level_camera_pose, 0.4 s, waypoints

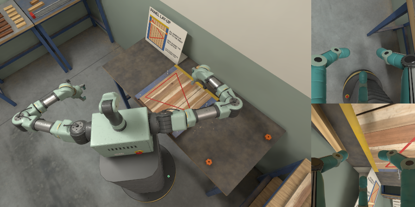R 202 1193 842, -5 88 48, -99 -10 8, 66, tips 0 -41 147, 35 20 147, -35 21 147. L -640 1201 754, -3 89 46, 50 -39 77, 57, tips 0 37 146, 32 -18 146, -31 -18 146. Base. Camera 2163, -7 88 47, 100 8 0
R551798461495588548401490508066t500500500i500500500m500500500 L340800439497589546550461577057t500500500i500500500m500500500 B500500500

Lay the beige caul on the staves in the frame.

R575801458498599514407503463065m499500500 L336799439496585552483448584058i500500501
